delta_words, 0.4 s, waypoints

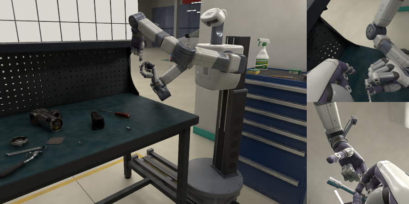R -79 198 1357, -93 -36 2, 36 -92 19, 0, tips 18 37 106, 19 53 108, 7 45 63, -10 43 56, -22 42 51. L -74 152 1340, 3 99 -17, 10 -17 -98, 70, tips 15 10 124, 15 -105 124, 6 -44 74, -10 -40 66, -21 -39 60. Base. Camera 1283, 0 30 96, 100 0 0

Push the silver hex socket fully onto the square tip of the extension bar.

R right 13 up 5 near 2 cw 1 tipleft 4t502515491i503486489m500500500r500500500l500500500 L right 14 up 4 away 4 tipnear 1 cw 11 close 1t500500500i500500500m500500499r500500500l499500500 B500500500
